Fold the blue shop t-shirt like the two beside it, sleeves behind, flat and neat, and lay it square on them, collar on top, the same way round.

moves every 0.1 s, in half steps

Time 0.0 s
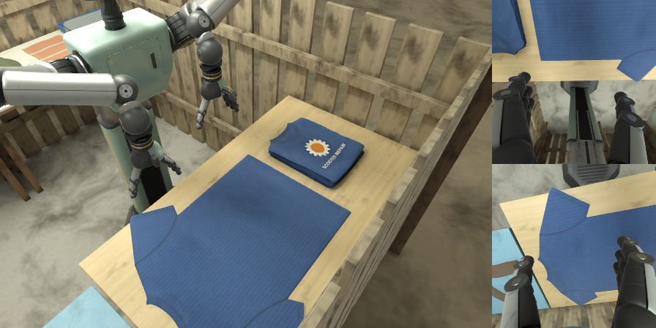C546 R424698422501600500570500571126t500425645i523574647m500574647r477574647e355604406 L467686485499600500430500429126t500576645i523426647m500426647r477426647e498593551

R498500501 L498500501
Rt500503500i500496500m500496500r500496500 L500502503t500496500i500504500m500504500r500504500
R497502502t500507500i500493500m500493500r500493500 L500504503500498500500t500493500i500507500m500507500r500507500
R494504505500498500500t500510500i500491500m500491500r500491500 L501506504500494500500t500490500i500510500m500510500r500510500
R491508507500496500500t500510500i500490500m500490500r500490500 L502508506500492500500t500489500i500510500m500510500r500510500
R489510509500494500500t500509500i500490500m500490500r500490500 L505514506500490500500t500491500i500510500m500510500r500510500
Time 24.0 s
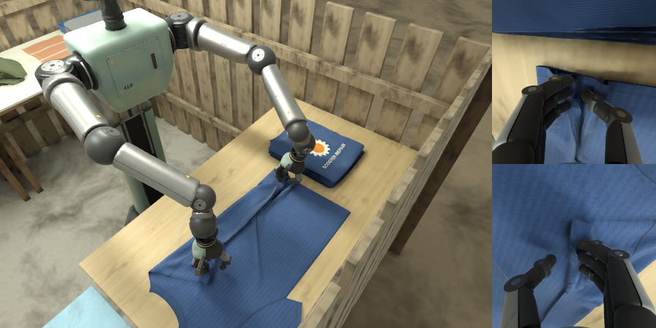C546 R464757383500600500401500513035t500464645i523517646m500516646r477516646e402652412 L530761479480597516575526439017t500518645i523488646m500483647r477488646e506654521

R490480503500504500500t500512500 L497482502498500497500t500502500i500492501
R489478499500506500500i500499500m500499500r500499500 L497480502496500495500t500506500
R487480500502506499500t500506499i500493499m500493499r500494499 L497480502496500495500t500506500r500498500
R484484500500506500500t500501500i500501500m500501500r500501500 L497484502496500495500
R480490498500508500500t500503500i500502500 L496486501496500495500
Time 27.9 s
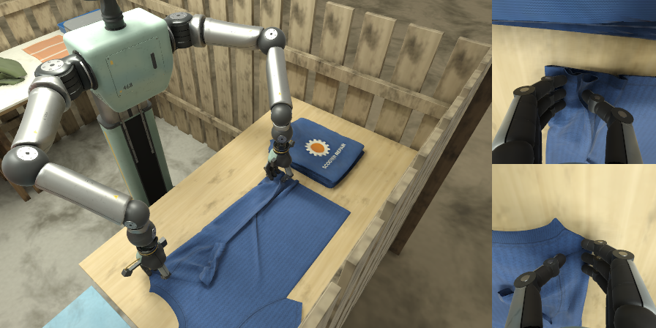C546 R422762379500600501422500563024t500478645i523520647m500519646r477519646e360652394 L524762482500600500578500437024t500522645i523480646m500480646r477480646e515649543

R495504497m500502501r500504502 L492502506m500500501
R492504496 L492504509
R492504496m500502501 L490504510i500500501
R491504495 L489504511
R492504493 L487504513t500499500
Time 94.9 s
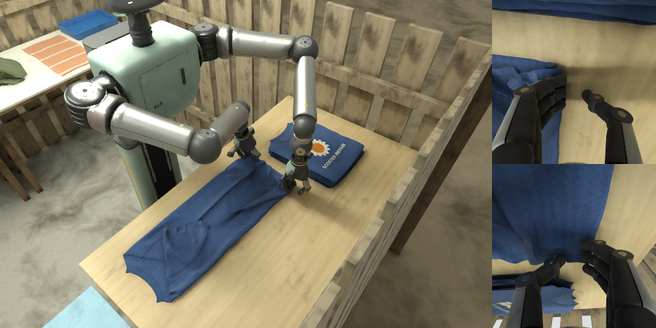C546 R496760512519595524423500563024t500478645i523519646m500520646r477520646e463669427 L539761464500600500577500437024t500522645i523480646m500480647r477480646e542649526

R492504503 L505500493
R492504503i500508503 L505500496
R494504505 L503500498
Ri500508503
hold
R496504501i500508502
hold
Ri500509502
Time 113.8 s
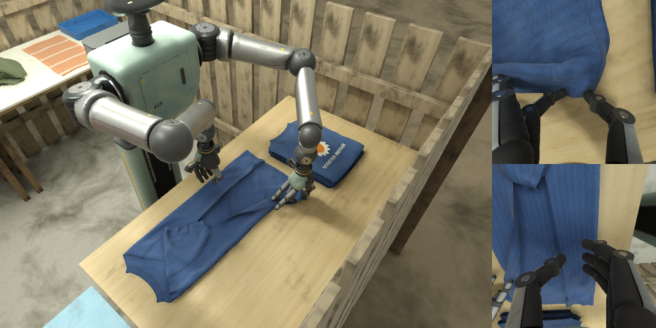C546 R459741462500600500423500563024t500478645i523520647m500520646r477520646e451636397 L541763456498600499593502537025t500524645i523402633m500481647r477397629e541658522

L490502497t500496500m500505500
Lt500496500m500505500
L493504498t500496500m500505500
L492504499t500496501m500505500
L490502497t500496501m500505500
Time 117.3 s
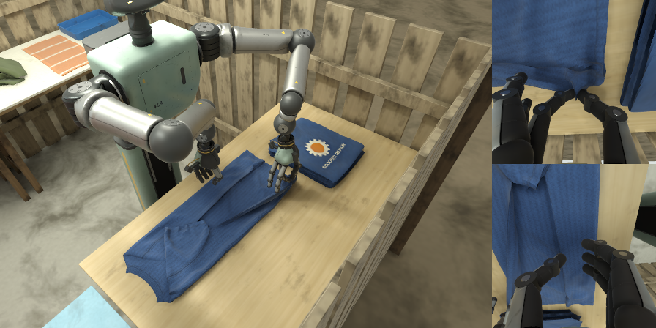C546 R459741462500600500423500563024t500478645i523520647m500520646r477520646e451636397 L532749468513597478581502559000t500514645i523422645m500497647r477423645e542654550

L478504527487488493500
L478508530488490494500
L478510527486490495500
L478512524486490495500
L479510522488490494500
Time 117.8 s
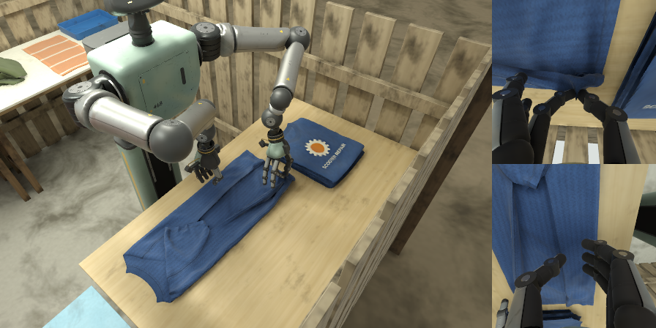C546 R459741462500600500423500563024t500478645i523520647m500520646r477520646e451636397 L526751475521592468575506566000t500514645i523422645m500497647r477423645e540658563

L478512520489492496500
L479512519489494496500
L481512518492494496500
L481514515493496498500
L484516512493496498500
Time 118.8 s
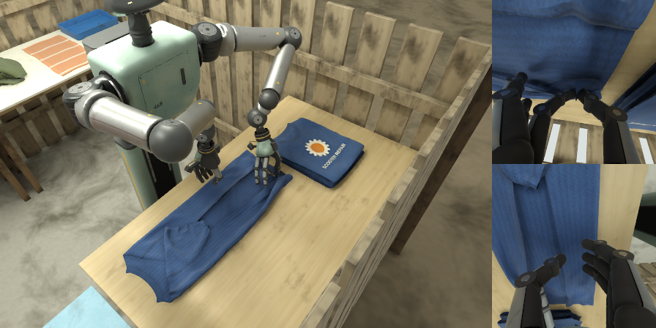C546 R459741462500600500423500563024t500478645i523520647m500520646r477520646e451636397 L519757483529586459568511572000t500514645i523422645m500497647r477423645e534664576

L494506505
hold
hold
L497500500
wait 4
L497500500
hold
L497500500
hold
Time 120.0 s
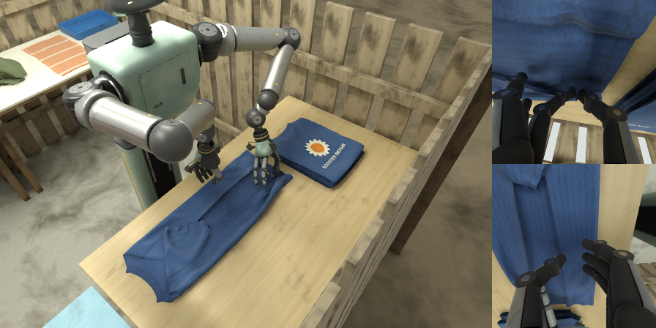C546 R459741462500600500423500563024t500478645i523520647m500520646r477520646e451636397 L518758483530586458568512572000t500514645i523422645m500497647r477423645e533664577

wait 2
L502498499
L503498498
L505498496
L505500496
L503500498
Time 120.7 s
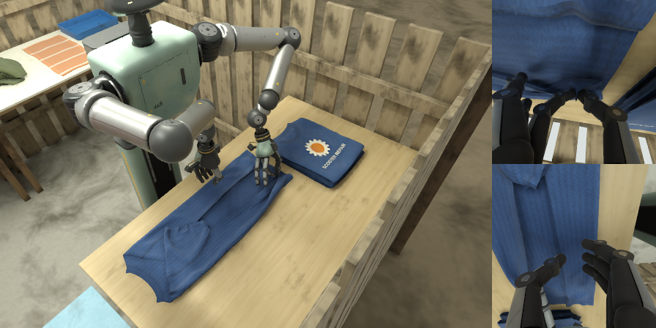C546 R459741462500600500423500563024t500478645i523520647m500520646r477520646e451636397 L519758482530586458568512572000t500514645i523422645m500497647r477423645e534664576

L500498497
L500498497
hold
hold
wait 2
Lt500478488i500495497m500530477r500494497
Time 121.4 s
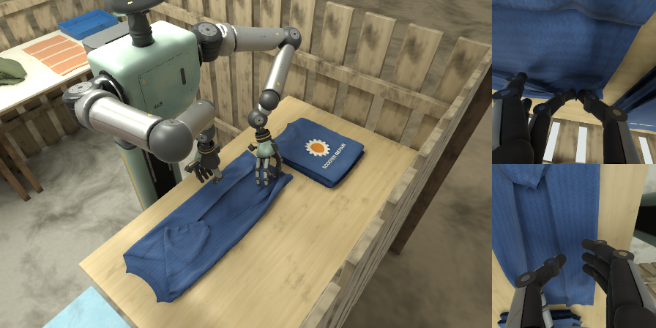C546 R459741462500600500423500563024t500478645i523520647m500520646r477520646e451636397 L520757482530586458568512572000t500514645i523422645m500497647r477422645e534664576

Lt500496497i500486492m500504494r500486493
Lt500511500i500481489m500481500r500482489
Lt500515501i500484489m500477501r500486491
Lt500517501i500488490m500477501r500488491
Lt500509501i500495496m500489501
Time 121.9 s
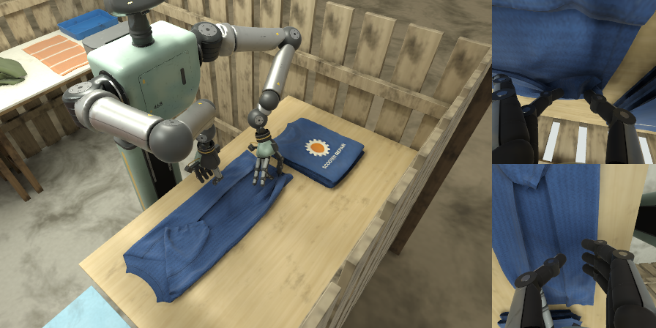C546 R459741462500600500423500563024t500478645i523520647m500520646r477520646e451636397 L520758482530586458568512572035t500527645i523403634m500474646r477401632e534664576

Lt500503500i500493494m500497500r500494495
Lm500501500
Li500497497
Lm500501500
hold
hold
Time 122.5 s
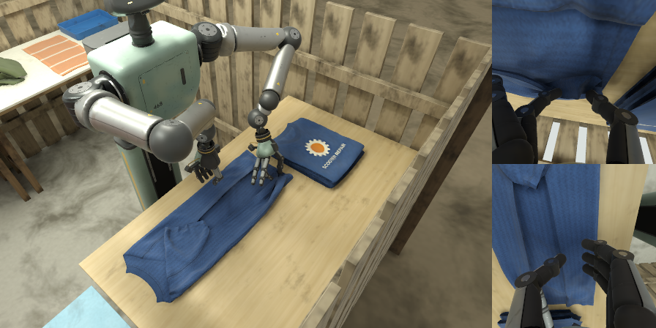C546 R459741462500600500423500563024t500478645i523520647m500520646r477520646e451636397 L520758482530586458568512572036t500528645i523398629m500474646r477397629e534664576

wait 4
L498496501
L497494502501500502500
L494488502505500503500
L493482501507498505500
L493478501508498504500
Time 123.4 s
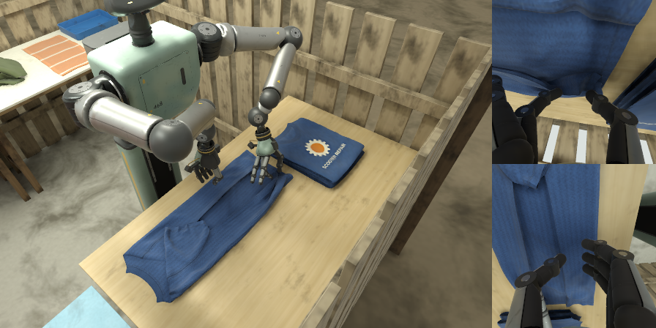C546 R459741462500600500423500563024t500478645i523520647m500520646r477520646e451636397 L519755482528588460567512573036t500528645i523398629m500474646r477397629e535662574

L491478502509498505500
L490476500511498507500
L491476502515498509500
L491476502519498508500
L493478501520496510500
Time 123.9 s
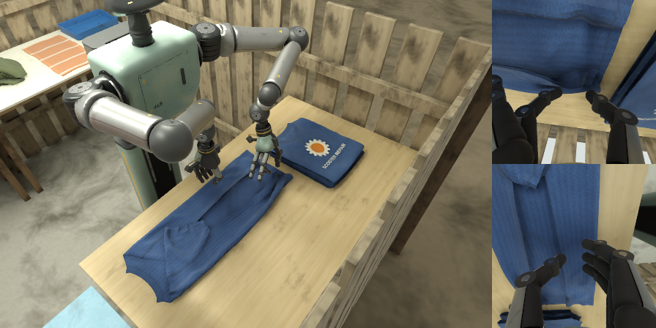C546 R459741462500600500423500563024t500478645i523520647m500520646r477520646e451636397 L517749483522593471566508575036t500528645i523398629m500474646r477397629e540658562

L492480499519496508500
L490482497517498509500e511466443
L490486497516498508500e509466447
L493488498515498506500e508468455
L493492498509498505500e502476470
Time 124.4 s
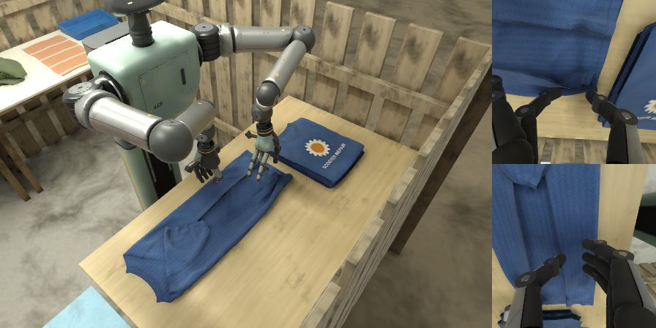C546 R459741462500600500423500563024t500478645i523520647m500520646r477520646e451636397 L515744482515598486563501577036t500528645i523398629m500474646r477397629e543650549

L494496499505500503500e504480482
L496498501503500500500
L497498500
hold
hold
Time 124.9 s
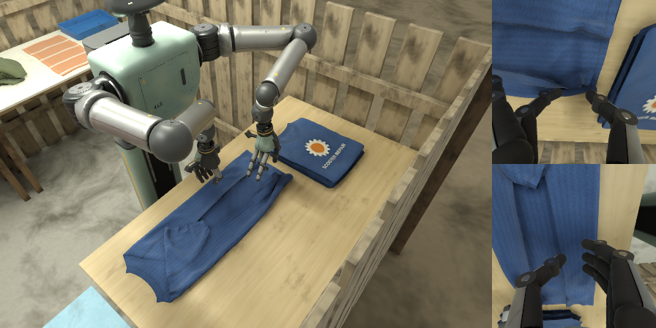C546 R459741462500600500423500563024t500478645i523520647m500520646r477520646e451636397 L514744482514598489563500578036t500528645i523398629m500474646r477397629e543647546

R497500492
R494500482
R490500467
R487500454
R483502440500502500500
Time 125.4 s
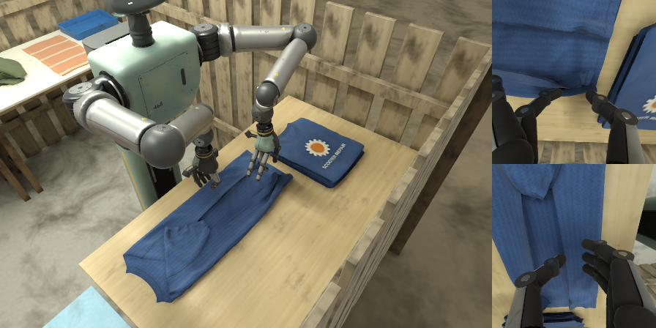C546 R458741455500600500423500563024t500478645i523520647m500520646r477520646e446635391 L514744482514598489563500578036t500528645i523398629m500474646r477397629e543647546

R482502428
R482502418
R478502410500502500500e416488438
R476504404e409490442
R475506400500502500500e398494445
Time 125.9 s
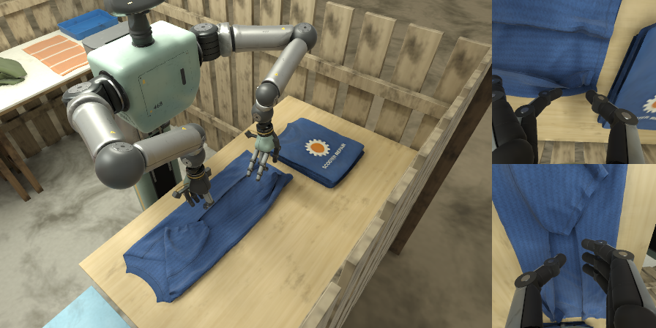C546 R453742431500600500424500565024t500478645i523520647m500520646r477520646e425633375 L514743482514598489563500578036t500528645i523398629m500474646r477397629e543647546

R475508397
R477508399500502500500
R478508400
R479512405498504501500e408524473
R478514410
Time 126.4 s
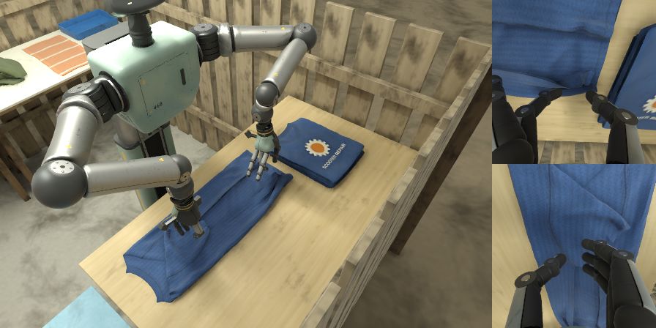C546 R447744403500600500425500566024t500478645i523520647m500520646r477520646e397636364 L514743482514598489563500578036t500528645i523398629m500474646r477397629e543647546

R480514416500502500500
R482514422499502498500
R483516430497504500500
R486516440e465524497
R489516447500502500500
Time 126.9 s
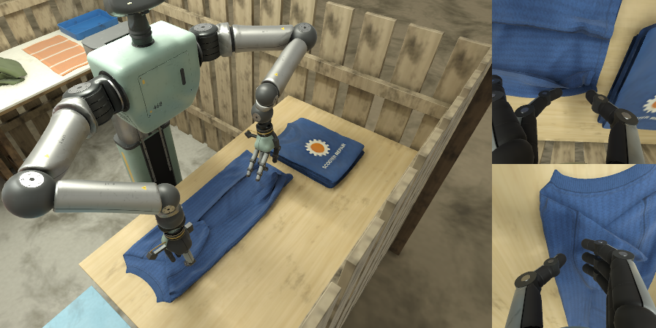C546 R443748383500600500427500568024t500478645i523520647m500520646r477520646e382641362 L514743482514598489563500578036t500528645i523398629m500474646r477397629e543647546

R490516457500504500500
R491516466
R493518472
R496520478
R496524482
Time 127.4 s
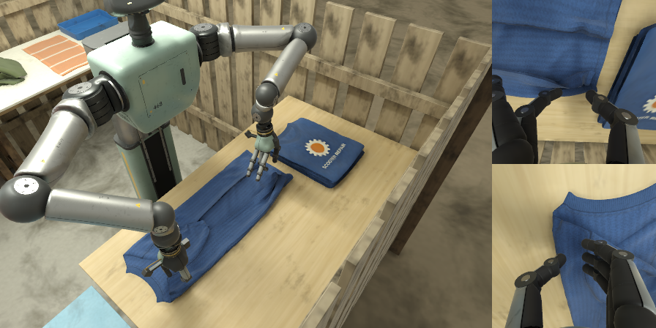C546 R441753373500600500428500569024t500478645i523520647m500520646r477520646e379644362 L514744482514598489563500578036t500528645i523398629m500474646r477397629e543647546

R496524485
R497524490
R496522495
R496518498
R499514498
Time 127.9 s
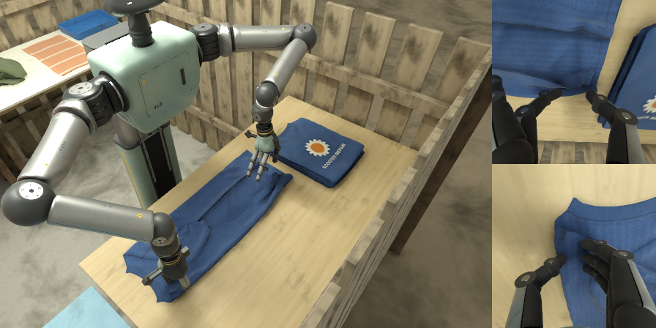C546 R440759370500600500428500569024t500478645i523520647m500520646r477520646e379647362 L514744482514598489563500578036t500528645i523398629m500474646r477397629e543647546

R500510500e497516500 Le500498500
R498508501e496518501
Re497508500
hold
hold
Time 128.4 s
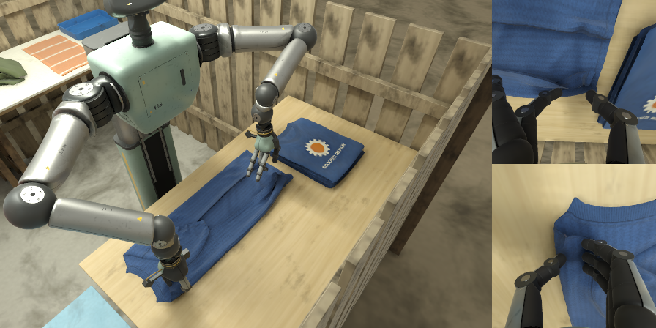C546 R440761370500600500428500569024t500478645i523520647m500520646r477520646e379649362 L514744482514598489563500578036t500528645i523398629m500474646r477397629e543647545

hold
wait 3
R500500500
R502500499
R503500495
R505500491
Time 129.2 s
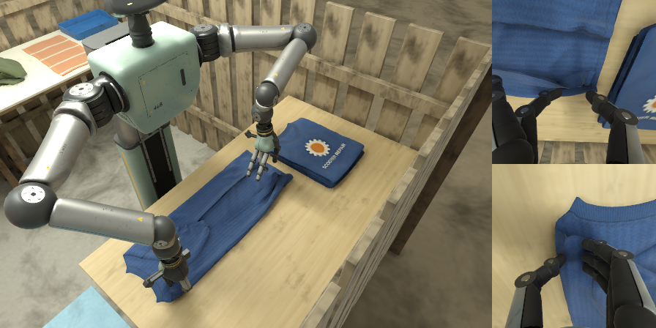C546 R441761369500600500428500569024t500478645i523520647m500520646r477520646e379649362 L514743482514598489563500578036t500528645i523398629m500474646r477397629e543647546

R507500489500498500500
R509500488
R509500488500498500500
R510500487
R510500487499498498500
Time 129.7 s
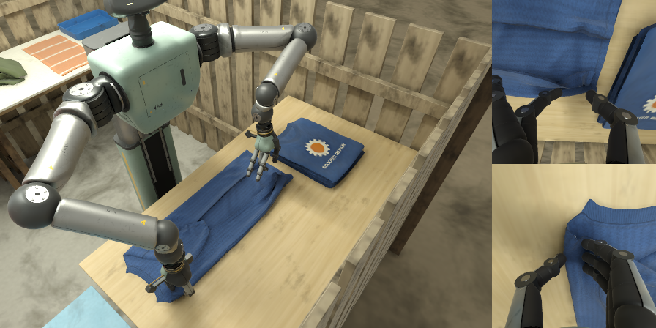C546 R443761366500600500427500568024t500478645i523520647m500520646r477520646e382649362 L514743482514598489563500578036t500528645i523398629m500474646r477397629e543647546

R509500488
R507500492500498500500
R507500492
R505500493
R502500496
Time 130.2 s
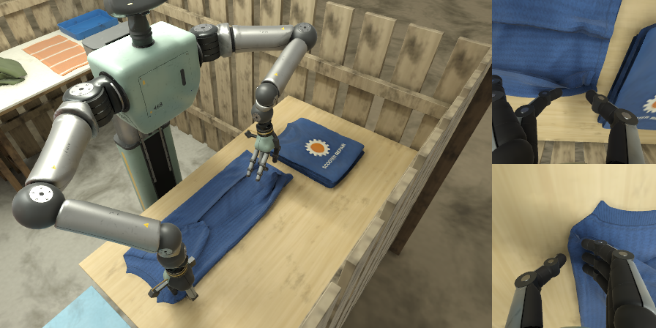C546 R445761363500600500426500567024t500478645i523520647m500520646r477520646e383649362 L514744482514598489563500578036t500528645i523398629m500474646r477397629e543647546

hold
hold
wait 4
Lt500507502i500504503m500493502r500504503
Lt500522505i500513510m500481504r500513510
Lt500538503i500522515m500465503r500522515
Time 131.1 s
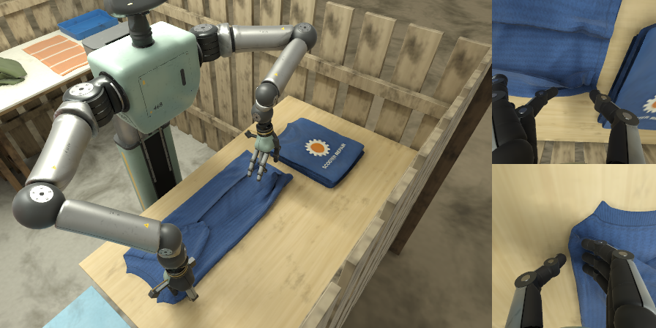C546 R445761363500600500426500567024t500478645i523520647m500520646r477520646e383649362 L514743482514598489563500578060t500539648i523405635m500462650r477405635e543647546

Lt500537499i500524514m500464499r500524514
Lt500530496m500475497
Lt500518495m500484496
Lt500510497
Lt500504498
